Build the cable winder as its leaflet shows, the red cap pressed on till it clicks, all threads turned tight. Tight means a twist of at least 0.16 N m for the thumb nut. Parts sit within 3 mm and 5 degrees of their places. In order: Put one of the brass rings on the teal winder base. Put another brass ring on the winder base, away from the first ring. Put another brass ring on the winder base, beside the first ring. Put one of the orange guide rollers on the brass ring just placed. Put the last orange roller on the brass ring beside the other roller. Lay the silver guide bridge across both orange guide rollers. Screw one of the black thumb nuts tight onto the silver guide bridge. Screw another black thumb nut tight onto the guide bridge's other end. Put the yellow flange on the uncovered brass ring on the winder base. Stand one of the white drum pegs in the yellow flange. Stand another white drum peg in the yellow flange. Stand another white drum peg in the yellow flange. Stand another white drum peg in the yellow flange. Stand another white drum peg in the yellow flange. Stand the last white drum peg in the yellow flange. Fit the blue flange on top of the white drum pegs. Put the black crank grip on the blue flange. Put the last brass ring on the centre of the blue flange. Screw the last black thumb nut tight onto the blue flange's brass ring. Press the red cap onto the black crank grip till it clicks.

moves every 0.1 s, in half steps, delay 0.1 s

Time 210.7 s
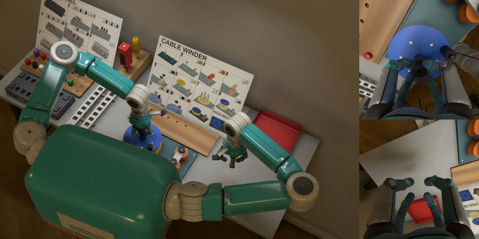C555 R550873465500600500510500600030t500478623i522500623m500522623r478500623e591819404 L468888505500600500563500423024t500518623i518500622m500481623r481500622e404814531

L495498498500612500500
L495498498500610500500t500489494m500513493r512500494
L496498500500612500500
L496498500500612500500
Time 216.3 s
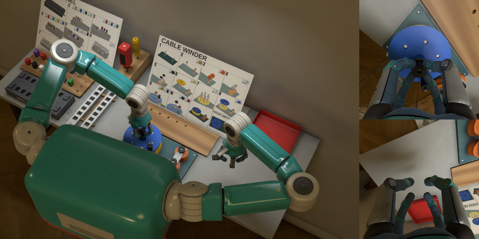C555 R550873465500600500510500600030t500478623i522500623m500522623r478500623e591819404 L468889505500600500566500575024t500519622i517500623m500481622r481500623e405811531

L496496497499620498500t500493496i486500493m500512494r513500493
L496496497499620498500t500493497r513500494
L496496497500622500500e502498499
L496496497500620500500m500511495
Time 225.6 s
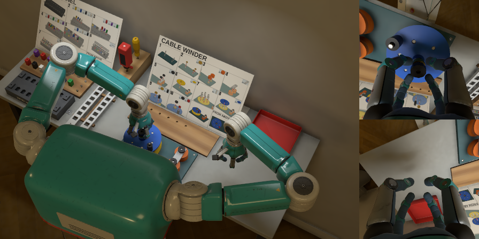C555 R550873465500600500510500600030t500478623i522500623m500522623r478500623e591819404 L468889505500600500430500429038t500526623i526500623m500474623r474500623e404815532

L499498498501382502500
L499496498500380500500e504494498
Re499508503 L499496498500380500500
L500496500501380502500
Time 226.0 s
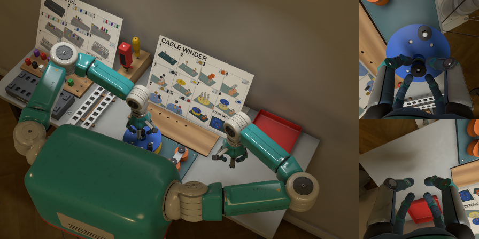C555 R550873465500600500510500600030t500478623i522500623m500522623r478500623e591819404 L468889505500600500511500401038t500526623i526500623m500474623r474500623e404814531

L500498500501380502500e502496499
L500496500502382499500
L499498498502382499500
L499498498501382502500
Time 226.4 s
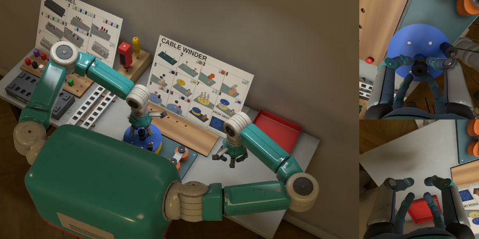C555 R550873465500600500510500600030t500478623i522500623m500522623r478500623e591820404 L468889505500600500584500446038t500526623i526500623m500474623r474500623e404814531

L499498498501380502500e505490497
L499498498500380500500
L499496498500382500500
L499496498501380502500
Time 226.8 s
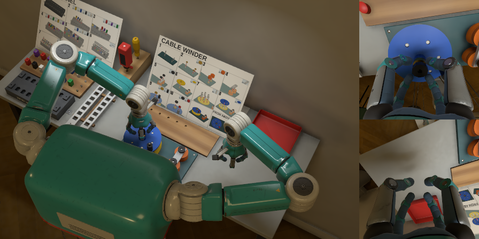C555 R550873465500600500510500600030t500478623i522500623m500522623r478500623e591820404 L468889505500600500594500533038t500526623i526500623m500474623r474500623e405812531

L500498500501382502500
L501498497500380500500e505492497
L499496498500380500500
L499496498501380502500
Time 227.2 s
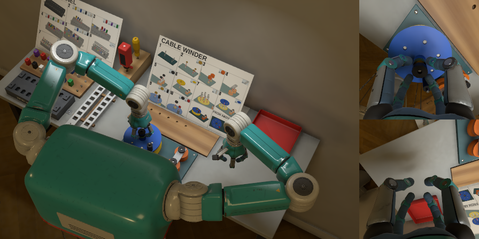C555 R550873465500600500510500600030t500478623i522500623m500522623r478500623e591820404 L468889505500600500533500594038t500526623i526500623m500474623r474500623e405811531

L499498498501382502500
L500498500500382500500t500495500i495500500m500505500r505500500
L499498498500380500500e505492497
L499498498500410500500t500495500r505500500
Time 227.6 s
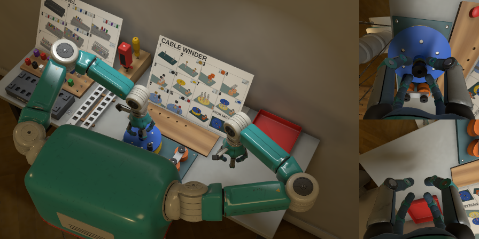C555 R550873465500600500510500600030t500478623i522500623m500522623r478500623e591820404 L468889505500600500447500585035t500524623i524500623m500476623r476500623e406809530

L501496497500456500500t500495500i495500500m500505500r505500500
L499498498t500498499i497500499m500503499r504500499
L498498501500498500500t500495498i492500497m500508497r509500496
Lt500494497i491500496m500510496r511500495
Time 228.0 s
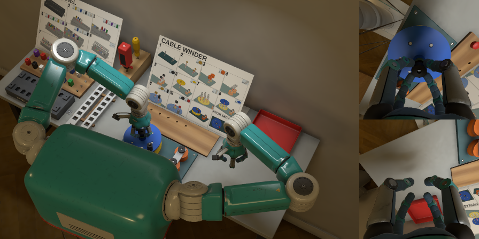C555 R550873465500600500510500600030t500478623i522500623m500522623r478500623e591820404 L468889505500600500424500565028t500520623i520500623m500479623r479500624e406809530

Lm500510495
L499498498500528500500
L499496498500574500500
L497496499500606500500
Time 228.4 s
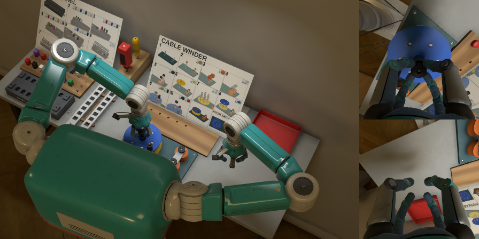C555 R550873465500600500510500600030t500478623i522500623m500522623r478500623e591820404 L468889505500600500435500576025t500519622i519500622m500480622r480500623e406810530

L499498498500618500500
L499496498500620500500t500494497i491500496m500511496r512500495
L497496499499620498500t500492497i489500495m500512495r513500494e500504500
L497498499499620498500t500493497i491500496m500510496r512500495
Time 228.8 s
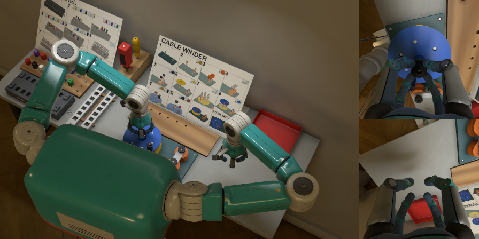C555 R550873465500600500510500600030t500478623i522500623m500522623r478500623e591820404 L468889505499600500517500598025t500519622i518500622m500481622r480500623e405811531

L496496497499618498500i490500496m500512495r513500494
L496496497499620498500t500492496i489500495m500512494r514500493
L496498497500620500500
L496498497502620499500e500502500
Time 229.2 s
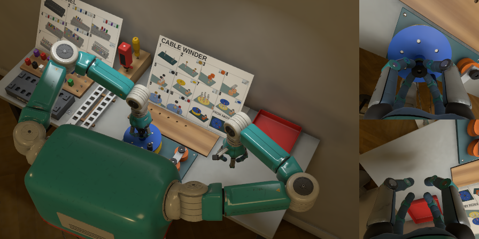C555 R550873465500600500510500600030t500478623i522500623m500522623r478500623e591820404 L468889505500600500587500548024t500519622i518500622m500481622r480500623e405813531

L496496497499620498500m500511495r513500494
L496496497499618498500
L496498497500618500500
L496496497500620500500
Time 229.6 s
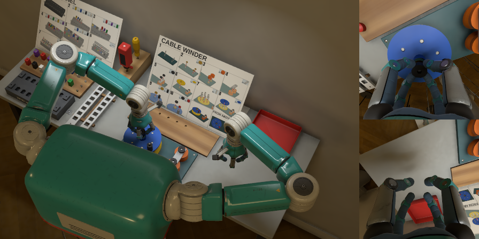C555 R550873465500600500510500600030t500478623i522500623m500522623r478500623e591820404 L468890505500600500593500462024t500519622i518500622m500482622r481500622e405814531

L496496497500620500500e500500500
L496496497500618500500
L496496497500620500500
L496498497499620498500
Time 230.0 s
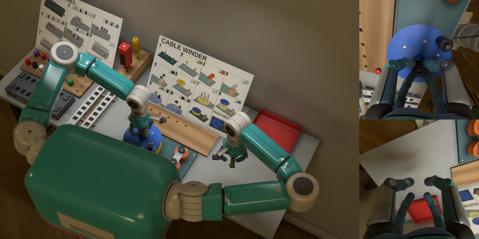C555 R550873465500600500510500600030t500478623i522500623m500522623r478500623e591820404 L468890505500600500528500404024t500519622i519500622m500482622r481500622e404814531

L496496497499620498500
L496496497500618500500e502498499
L497498499500620500500
L497496499500620500500
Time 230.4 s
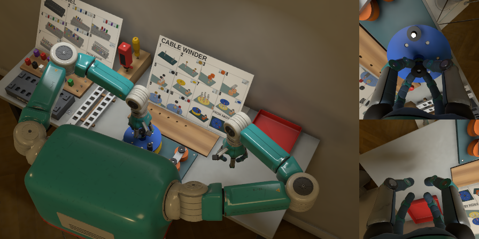C555 R550873465500600500510500600030t500478623i522500623m500522623r478500623e591820404 L468890505500600500443500418024t500519622i519500622m500481622r481500622e404815531

L497496499500620500500
L497498499500618500500t500496498i494501497m500506497r506501497
L497498499500618500500t500501500i499500500m500501500r501500500
L497496499500594500500t500502500i501500500m500499500r499500500
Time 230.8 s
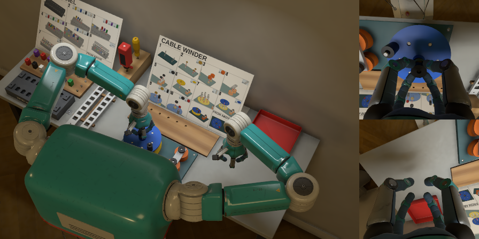C555 R550873465500600500510500600030t500478623i522500623m500522623r478500623e591820404 L468890505500600500400500493025t500519622i519500622m500481622r481500622e404816532

L497496499500546500500t500503500i503500500m500498500r497500500e504492498
Lt500504500i504500500m500497500r496500500
hold
hold
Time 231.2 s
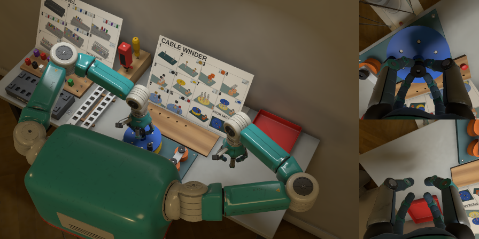C555 R550873465500600500510500600030t500478623i522500623m500522623r478500623e591820404 L468889505500600500403500525031t500522622i522500622m500478623r478500622e404815532

L499498498500454500500t500502500i502500500m500498500r498500500
L499498498500408500500t500502501i502500500m500498500r498500500
L499498498500392500500t500502501
L499498498501392502500r498500501
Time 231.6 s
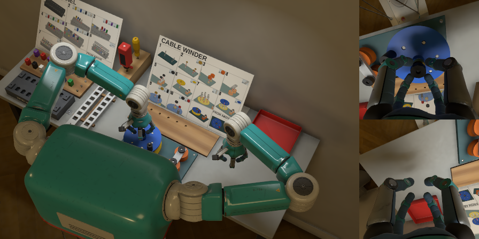C555 R550873465500600500510500600030t500478623i522500623m500522623r478500623e591820404 L468890505500600500402500482036t500525623i524500623m500476623r476500623e404815532

L499498498501390502500i501500500m500499500
L501496497501390502500
L499496498500390500500e504496498
L500498500502392499500
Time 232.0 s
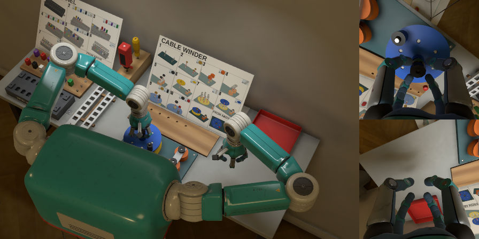C555 R550873465500600500510500600030t500478623i522500623m500522623r478500623e591820404 L468890505499600500446499416037t500525623i525500623m500475623r474500623e404815531

L500498500502390499500
L499498498500392500500
L499496498501392502500e502494499
L499496498501392502500
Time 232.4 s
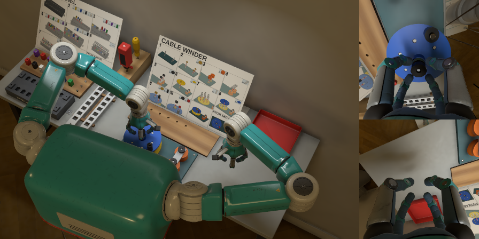C555 R550873465500600500510500600030t500478623i522500623m500522623r478500623e591820404 L468890505500600500526500403038t500525623i525500623m500475623r474500624e404814531

L499496498500390500500
L499498498500390500500
L500498500500390500500e504492498
L500498500501392502500
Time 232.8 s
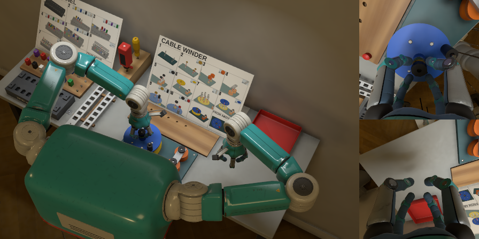C555 R550873465500600500510500600030t500478623i522500623m500522623r478500623e591820404 L468890505500600500588500452038t500525623i525500623m500475623r474500624e404813531

L499496498501390502500
L499498498500390500500t500496500i497500500m500503500r505500499
L499498498500392500500t500495500i496500500m500504500r506500499
L499498498501398502500t500495500r506500500
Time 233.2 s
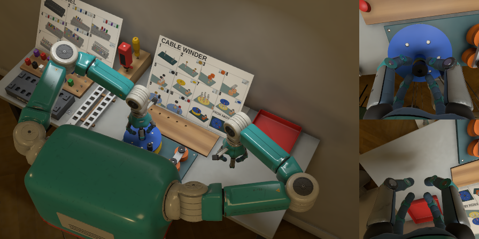C555 R550873465500600500510500600030t500478623i522500623m500522623r478500623e591820404 L468890505500600500595500532035t500524623i525500623m500475623r476500623e405813531

L499498498501436502500t500495500i496500500m500504500r505500500
L499498498500476500500t500500499i496500500m500504500r504500500
Lt500501500i496500501m500504501r501500500
Lt500495498i496500498m500504498r506500497
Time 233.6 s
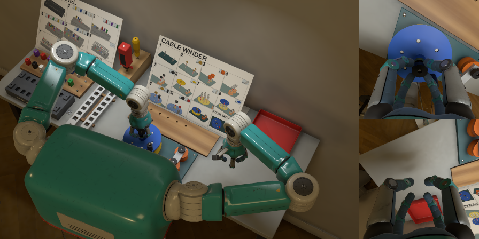C555 R550873465500600500510500600030t500478623i522500623m500522623r478500623e591820404 L468890505500600500575500566028t500521623i520500623m500480623r480500623e405813531

L498498501500508500500t500490497i492500496m500508496r511500495
L500498500500542500500t500490496i491500495m500509495r512500495
L499496498502580499500t500491496i491500496r512500495e502496499
L497496499502596499500t500491496i490500496m500510495r514500494
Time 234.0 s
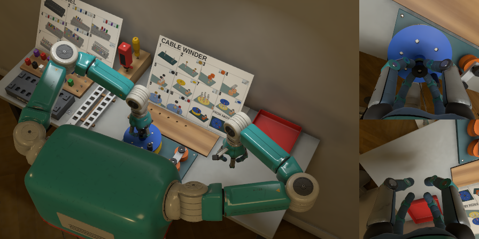C555 R550873465500600500510500600030t500478623i522500623m500522623r478500623e591820404 L468890505500600500588500548024t500519623i518500622m500482622r481500623e405813531

L497496499500600500500t500492496i492500496m500509496r512500494
L499496498500600500500t500491496i490500496m500510496r513500494
L499496498500602500500t500489495i489500495m500511495r515500493
L496496497499600498500i488500494m500512494
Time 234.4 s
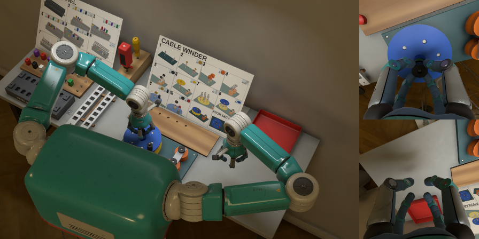C555 R550873465500600500510500600030t500478623i522500623m500522623r478500623e591820404 L468890505500600500597500476024t500519623i518500622m500482622r481500623e405814531

L496496497499600498500
L496496497500600500500i487500494e502498499
L498496496500600500500
L496496497500602500500
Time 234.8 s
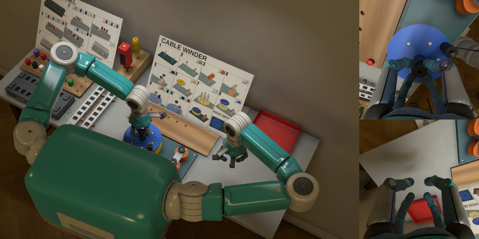C555 R550873465500600500510500600030t500478623i522500623m500522623r478500623e591820404 L468890505500600500554500416023t500519623i519500622m500482622r482500622e404814531

L496496497500600500500
L496496497500600500500
L496496497500598500500
L496496497500588500500
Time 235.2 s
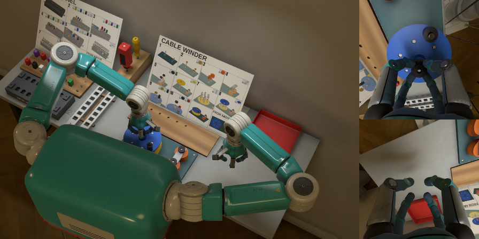C555 R550873465500600500510500600030t500478623i522500623m500522623r478500623e591820404 L468890505500600500482500402023t500519623i519500622m500482622r482500622e404815531

L496496497498576501500
L496496497498570501500e502496499
L496496497500570500500
L498496496500570500500i486500493
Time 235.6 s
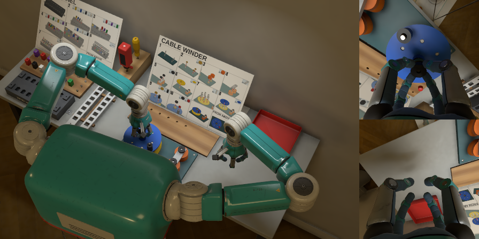C555 R550873465500600500510500600030t500478623i522500623m500522623r478500623e591820404 L468890505500600500431500427023t500518622i519500622m500482622r483500622e404815531

L498496496500566500500
L498496496499542498500
Li485499493m500512495
L499496498500506500500
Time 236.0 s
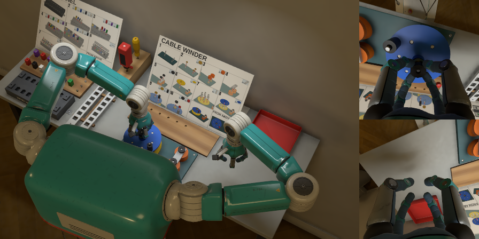C555 R550873465500600500510500600030t500478623i522500623m500522623r478500623e591820404 L468890505500600500410500457024t500518622i521500623m500480622r483500622e404816532

Li483499492r512499494
Li483499492m501513494r512499494
L501496497t500494497i487499494m501510496r509499496
Lt500498499i495500498m500504499r503500499
L501494497t500501500i501500500m500499500r499500500
Lt500502500i502500500m500498500r498500500
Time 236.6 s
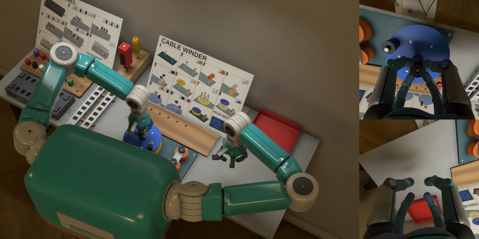C555 R550873465500600500510500600030t500478623i522500623m500522623r478500623e591820404 L468890505500600500409500458026t500519622i522500623m500479623r483500623e404815532

L501490497t500500499i500500499m500500499r500500499
L501472497500498500500t500501500i501500500m500499500r500500499
L498456501500492500500i499500500
L496458514500482500500m500501500r498500500
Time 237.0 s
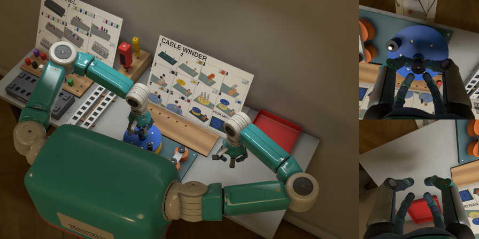C555 R550873465500600500510500600030t500478623i522500623m500522623r478500623e591820404 L468885505500600500410500456029t500520622i523500623m500478623r482500622e403813531

L493470529500472500500t500502500m500500501r497500501
L490498551500454500500t500502500i500500501r497500501
L487524571501436502500m500499500r497500501
L483538580501424502500t500501501e476518506
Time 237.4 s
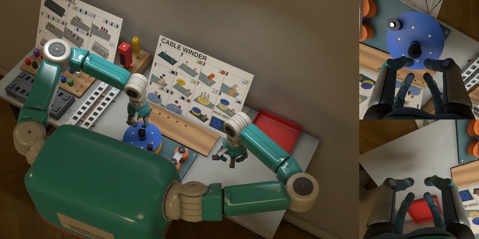C555 R550873465500600500510500600030t500478623i522500623m500522623r478500623e591820404 L466884516500600500430500428031t500522622i522500623m500478623r479500623e398813532

L483542578500418500500e478518505
L482544576500416500500
L482546576503418501500
L482552579503422501500i500500499
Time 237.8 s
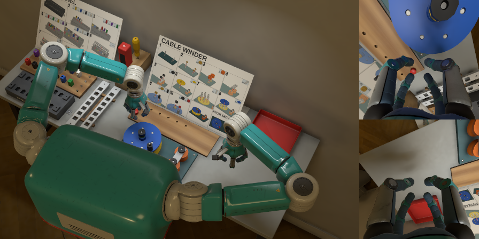C555 R550873465500600500510500600030t500478623i522500623m500522623r478500623e591820404 L463894533500600500486500401032t500522623i523500624m500477623r478500623e394818533

L486552574503432501500
L487550555501454502500
L491544533500474500500
L496524514502488499500
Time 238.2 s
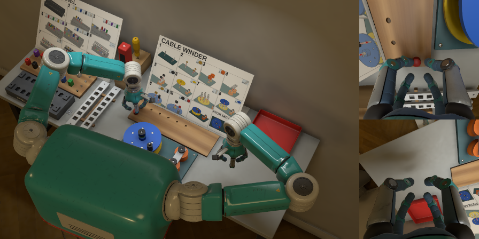C555 R550873465500600500510500600030t500478623i522500623m500522623r478500623e591820404 L460905546499600499523499403032t500522623i522500623m500477623r478500623e394826534

L499506503
hold
hold
L501510497
L501522497t500495500i497500500m500503500r504500500
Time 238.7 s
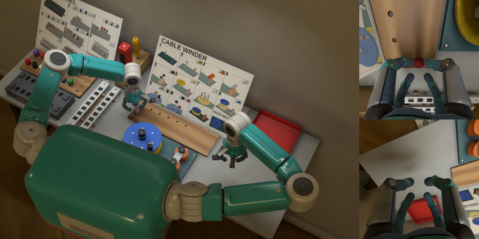C555 R550873465500600500510500600030t500478623i522500623m500522623r478500623e591820404 L460907547499600500525500403032t500522623i522500623m500477623r478500623e395827534

L499526498i496500500m500509500r505500500
L497522499t500494500m500504500
L499514498t500494500i496500500m500505500r505500500
Lt500496500i496500500m500504500r505500500
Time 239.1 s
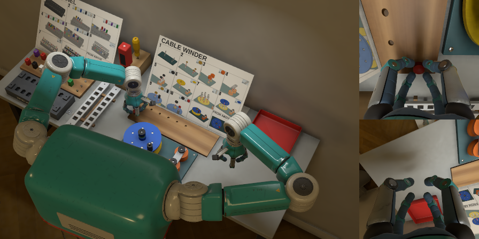C555 R550873465500600500510500600030t500478623i522500623m500522623r478500623e591820404 L460912547499600500525500403021t500517623i519500623m500482623r482500623e396830533

Lt500499500i496500500m500500501
Lt500498499m500501499r501500499
Lt500493497i494500497m500508496r507500496
Lt500489495i488500494m500514493r513500493
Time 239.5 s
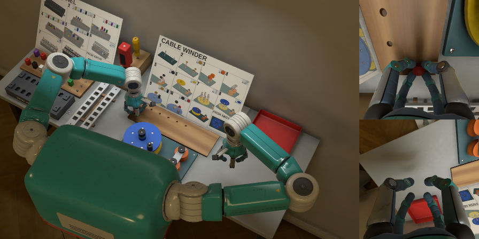C555 R550873465500600500510500600030t500478623i522500623m500522623r478500623e591820404 L460913546500600500525500403019t500515623i517500623m500483623r484500623e396830533

L499494498t500488494i486500492m500516492r515500492
L500472500m500516492
L503446496500502500500r513500493
L507430476
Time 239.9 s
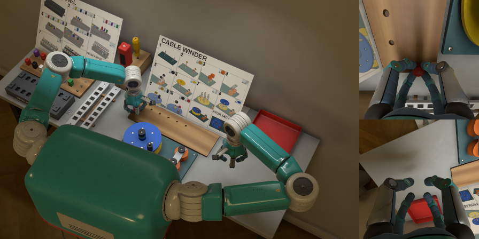C555 R550873465500600500510500600030t500478623i522500623m500522623r478500623e591820404 L461907546499600500524500403016t500513623i516500622m500484623r486500622e395827534

L512424452500502500500
L521430427500504500500
L526440410500504500500
L528446402500504500500e526458493
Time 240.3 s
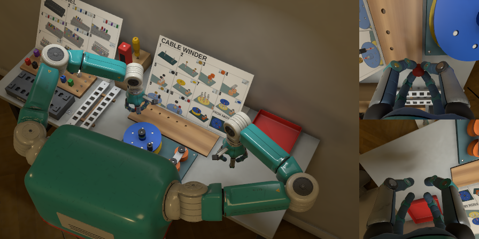C555 R550873465500600500510500600030t500478623i522500623m500522623r478500623e591820404 L465893532500600500522501402016t500513623i515500622m500484623r486500622e396818533

L527448400497504499500
L529450399498504501500
L527452400500504500500
L528452398500506500500
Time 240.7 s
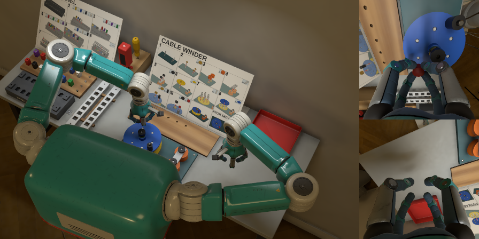C555 R550873465500600500510500600030t500478623i522500623m500522623r478500623e591820404 L471883510500600500519501402016t500513623i515500622m500484623r486500622e404810531

L528456402
L524476418
L516504438499502498500
L508532466t500489494m500517491r514500493
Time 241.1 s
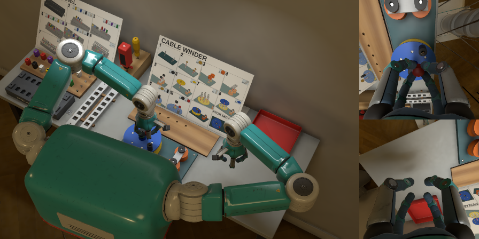C555 R550873465500600500510500600030t500478623i522500623m500522623r478500623e591820404 L475879492500600500516500401016t500513623i515500622m500484623r486500622e415807527

L501546490
L499532498
hold
Li486500493
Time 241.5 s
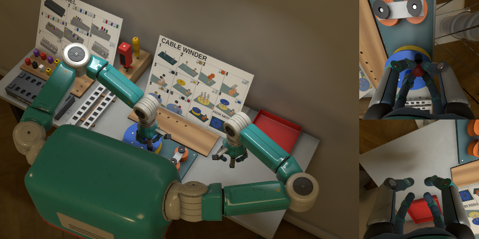C555 R550873465500600500510500600030t500478623i522500623m500522623r478500623e591820404 L476885491500600500516500401016t500513623i515500622m500484623r486500622e416811527

hold
Lr515500492
L500502500
L500506500
L499508498
L499508498
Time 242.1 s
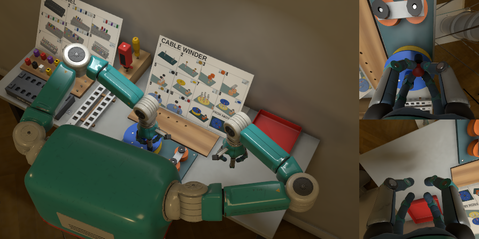C555 R550873465500600500510500600030t500478623i522500623m500522623r478500623e591820404 L476886491500600500516500401016t500513623i515500622m500484623r486500622e416812527

L499508498
L499506498
L499504498
hold
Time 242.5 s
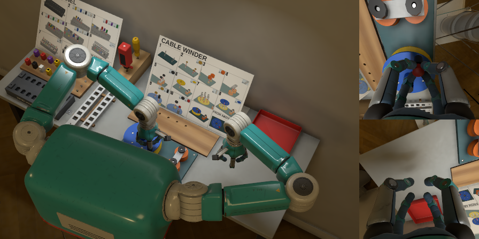C555 R550873465500600500510500600030t500478623i522500623m500522623r478500623e591820404 L476888491500600500516500401016t500513623i515500622m500484623r486500622e417813527

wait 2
L500498500
L500502500
L499506498
L499508498
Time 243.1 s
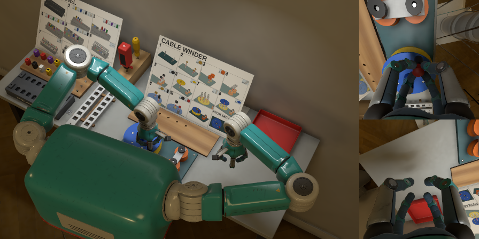C555 R550873465500600500510500600030t500478623i522500623m500522623r478500623e591820404 L476889491500600500516500401016t500513623i515500622m500484622r486500622e417813527

L499510498
L499510498e507500496
L497510499e507500496
L498508501t500488494i486499493r515499493e502504499
